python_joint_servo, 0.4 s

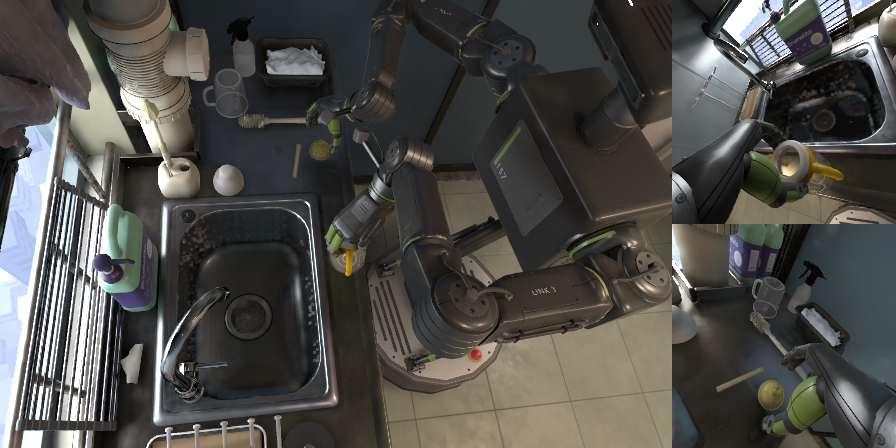R joints 56 69 -72 137 -138 108 -42, 364 -327 76, 16 11 -98, 29 -95 -6, 78, tips 15 0 124, 24 94 125, 6 93 125, -10 40 66, -21 39 59. L joints 103 3 -101 110 -105 100 -52, 387 -29 149, -8 4 -100, -91 -41 6, 57, tips 24 -10 124, 23 -83 125, 6 -80 125, -10 -43 56, -22 -41 51. Torso joints 394. Base. Camera 604 323 1015, -20 -40 -89, -96 26 10
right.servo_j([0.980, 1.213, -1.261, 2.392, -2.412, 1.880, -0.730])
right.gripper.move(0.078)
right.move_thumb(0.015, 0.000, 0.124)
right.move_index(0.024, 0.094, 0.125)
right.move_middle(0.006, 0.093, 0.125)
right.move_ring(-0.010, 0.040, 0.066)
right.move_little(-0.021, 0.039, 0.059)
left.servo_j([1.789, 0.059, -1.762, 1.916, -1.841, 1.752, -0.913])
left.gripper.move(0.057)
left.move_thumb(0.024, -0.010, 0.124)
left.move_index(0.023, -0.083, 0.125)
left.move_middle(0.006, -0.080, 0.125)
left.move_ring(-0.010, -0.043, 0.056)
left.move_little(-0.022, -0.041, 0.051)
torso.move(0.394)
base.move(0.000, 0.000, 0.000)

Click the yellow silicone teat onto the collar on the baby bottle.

right.servo_j([0.955, 1.216, -1.306, 2.403, -2.497, 1.894, -0.746])
right.gripper.move(0.079)
left.servo_j([1.791, 0.036, -1.796, 1.906, -1.848, 1.747, -0.921])
left.gripper.move(0.042)
left.move_thumb(0.024, -0.052, 0.114)
left.move_index(0.022, -0.063, 0.122)
left.move_middle(0.006, -0.061, 0.119)
left.move_ring(-0.010, -0.043, 0.055)
left.move_little(-0.021, -0.041, 0.051)
